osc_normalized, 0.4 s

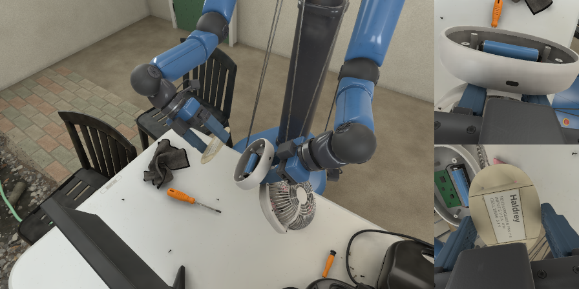R 603 30 234, -17 69 -71, 19 -68 -71, 85. L 591 179 214, 19 -68 -71, -96 -26 -1, 43. Camera 951 348 754, -50 -44 -75, -61 79 -6

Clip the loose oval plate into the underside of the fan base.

[0.036, 0.399, 0.199, 0.008, -0.004, -0.013, -0.70, 0.000, 0.000, 0.000, 0.000, 0.000, 0.000, 0.11]
